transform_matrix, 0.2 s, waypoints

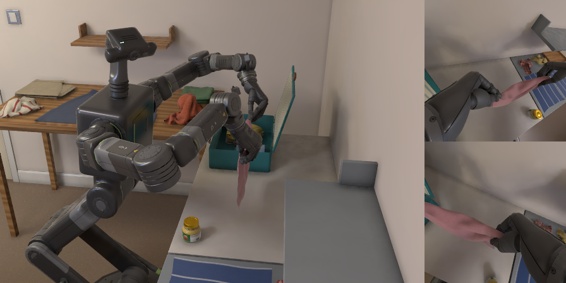R 457 -54 275, -29 32 -90, 96 8 -28, 0, tips 15 45 124, 22 53 126, 3 47 124, -13 47 122, -28 49 110. L 444 159 316, -27 -71 -66, -95 7 32, 0, tips 13 -50 123, 22 -51 126, 4 -53 128, -12 -47 122, -27 -49 109. Base. Camera 644 -1337 951, -20 88 -44, 98 22 0
right matrix: 0.014 0.957 -0.290 0.457 0.944 0.082 0.319 -0.054 0.330 -0.278 -0.902 0.275; gripper: 0.000; thumb: 0.015 0.045 0.124; index: 0.022 0.053 0.126; middle: 0.003 0.047 0.124; ring: -0.013 0.047 0.122; little: -0.028 0.049 0.110
left matrix: 0.181 -0.946 -0.270 0.444 -0.706 0.066 -0.705 0.159 0.685 0.318 -0.656 0.316; gripper: 0.000; thumb: 0.013 -0.050 0.123; index: 0.022 -0.051 0.126; middle: 0.004 -0.053 0.128; ring: -0.012 -0.047 0.122; little: -0.027 -0.049 0.109
base: 0.000 0.000 0.000

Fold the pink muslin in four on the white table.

right matrix: 0.014 0.957 -0.290 0.457 0.944 0.083 0.319 -0.055 0.329 -0.278 -0.902 0.275; thumb: 0.021 0.082 0.101; index: 0.018 0.026 0.113; middle: 0.005 0.039 0.119; little: -0.027 0.049 0.110
left matrix: 0.182 -0.945 -0.270 0.444 -0.706 0.066 -0.705 0.159 0.684 0.319 -0.655 0.316; thumb: 0.020 -0.087 0.101; index: 0.018 -0.027 0.114; middle: 0.006 -0.035 0.119; little: -0.027 -0.050 0.109
